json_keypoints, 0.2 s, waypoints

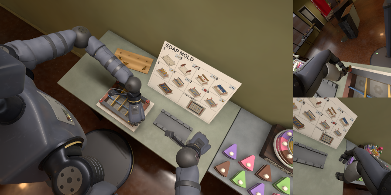R 440 -372 198, -1 0 -100, 100 -1 -1, 36, tips 15 21 125, 24 72 126, 6 72 126, -10 40 66, -21 39 59. L 326 -103 98, -4 -6 -100, 59 80 -7, 0, tips 16 -38 124, 17 -52 126, 6 -45 63, -10 -43 56, -22 -42 50. Base. Camera 200 -334 1054, 25 28 -93, 75 -66 1
{"right": {"points": [440.9, -371.8, 318.4, 412.1, -371.6, 198.7, 467.9, -371.9, 198.2], "thumb": [14.8, 21.4, 124.8], "index": [24.3, 72.3, 125.5], "middle": [6.3, 72.2, 125.8], "ring": [-9.9, 40.2, 65.8], "little": [-21.0, 38.7, 59.4]}, "left": {"points": [330.6, -96.7, 217.4, 331.9, -95.4, 97.0, 320.1, -111.4, 98.3], "thumb": [15.8, -38.4, 124.0], "index": [16.9, -52.3, 125.5], "middle": [6.2, -44.7, 63.1], "ring": [-9.8, -43.2, 55.8], "little": [-21.9, -42.1, 50.4]}, "base": [0.0, 0.0, 0.000]}

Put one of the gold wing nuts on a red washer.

{"right": {"points": [441.0, -371.8, 318.3, 412.1, -371.6, 198.5, 468.0, -371.9, 198.1], "thumb": [15.0, 21.5, 124.8], "middle": [6.3, 72.3, 125.8], "ring": [-10.0, 40.3, 65.8], "little": [-21.4, 39.0, 58.7]}, "left": {"points": [330.8, -97.1, 215.4, 332.2, -95.9, 95.0, 320.4, -111.9, 96.4], "thumb": [17.4, -46.5, 121.1], "index": [18.2, -44.6, 122.6], "ring": [-10.0, -43.0, 55.7], "little": [-21.4, -41.6, 50.7]}}
